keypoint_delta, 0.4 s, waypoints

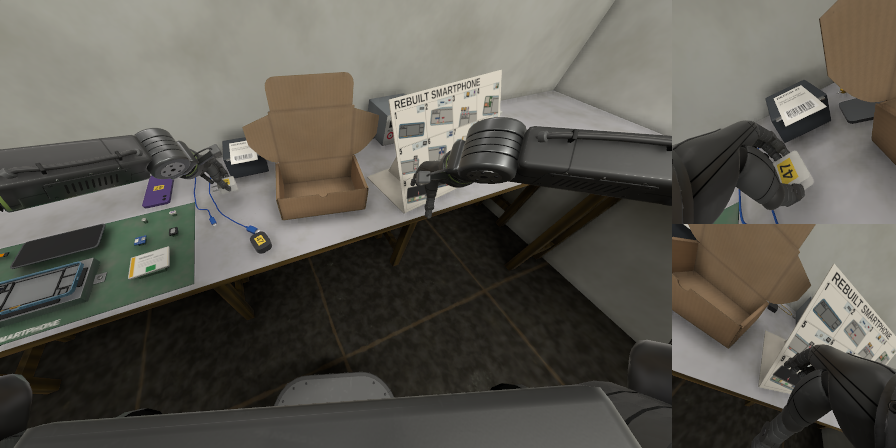R 192 352 363, 0 100 0, -6 0 100, 81, tips 13 -10 103, 18 89 104, 3 90 105, -11 90 102, -24 88 86. L -299 403 473, 28 95 13, 41 0 -91, 34, tips 13 -15 104, 17 -62 105, 3 -62 105, -11 -62 102, -23 -57 91. Base. Camera 471, 0 78 63, 100 0 0

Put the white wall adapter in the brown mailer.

R500500500501501500501500500 L634428484494500506514500482t501478494i500514497m500507498r500503499l500500500 B500500500
